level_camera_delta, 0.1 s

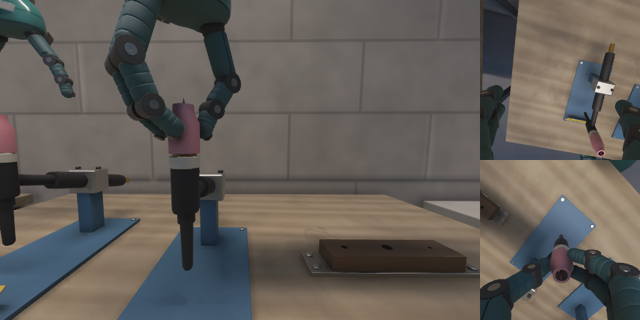R -48 -19 169, 0 100 1, -74 1 -67, 17, tips 0 -18 145, 12 16 145, -12 17 146. L -385 -96 339, 0 100 0, 99 0 15, 126, tips 0 75 145, 12 -74 147, -12 -74 147. Base. Camera 162, 0 9 100, 100 0 0

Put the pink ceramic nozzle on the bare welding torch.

R499502500500508500487t500499500i500501500m500501500 L499501500 B500500500
